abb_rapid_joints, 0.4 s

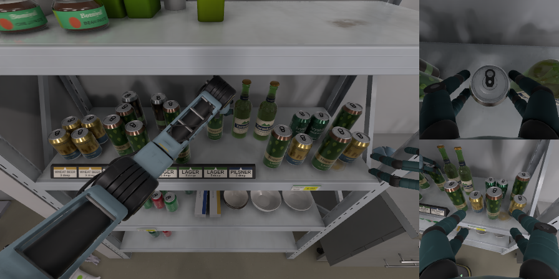R joints -8 22 57 137 68 -95 70, 395 -427 221, 83 18 -53, 20 -98 -1, 76, tips 19 -46 131, 19 46 131, -19 46 131, -19 -46 131. L joints 63 -12 -41 50 3 -74 133, 704 -24 146, 69 2 -72, 3 -100 0, 63, tips 19 40 131, 19 -39 131, -19 -40 131, -19 40 131. Torso joints 934. Base. Head 0 45. Camera 135 -3 556, 70 0 -71, 0 -100 0
T_ROB_R: MoveAbsJ [-7.9,22.3,57.3,137.0,68.2,-94.6,69.7], vmax, fine, tool0;
T_ROB_R: g_MoveTo 76.3;
T_ROB_R: Set_thumb [18.6,-46.2,130.9];
T_ROB_R: Set_index [18.6,46.3,131.3];
T_ROB_R: Set_middle [-18.6,46.3,131.3];
T_ROB_R: Set_ring [-18.6,-46.3,131.3];
T_ROB_L: MoveAbsJ [63.2,-12.5,-40.9,50.1,3.2,-73.6,132.7], vmax, fine, tool0;
T_ROB_L: g_MoveTo 63.0;
T_ROB_L: Set_thumb [18.9,39.8,130.7];
T_ROB_L: Set_index [18.6,-39.4,131.0];
T_ROB_L: Set_middle [-18.6,-40.3,131.2];
T_ROB_L: Set_ring [-18.6,40.0,131.2];
Set_torso [934.0];
Set_base [0.0,0.0,0.0];
Set_head [0.0,45.1];

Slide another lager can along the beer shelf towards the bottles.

T_ROB_R: MoveAbsJ [-7.9,22.2,57.4,137.1,68.2,-94.7,69.7], vmax, fine, tool0;
T_ROB_R: g_MoveTo 76.4;
T_ROB_R: Set_thumb [18.5,-46.1,130.7];
T_ROB_R: Set_index [18.6,46.5,131.1];
T_ROB_R: Set_middle [-18.6,46.5,131.1];
T_ROB_R: Set_ring [-18.6,-46.5,131.1];
T_ROB_L: MoveAbsJ [59.0,-8.1,-42.0,65.7,0.4,-79.6,133.8], vmax, fine, tool0;
T_ROB_L: g_MoveTo 76.8;
T_ROB_L: Set_thumb [18.9,46.8,130.7];
T_ROB_L: Set_index [18.6,-46.6,131.0];
T_ROB_L: Set_middle [-18.6,-46.3,131.2];
T_ROB_L: Set_ring [-18.6,45.6,130.8];
Set_base [0.0,-0.1,0.0];
Set_head [0.0,45.0];
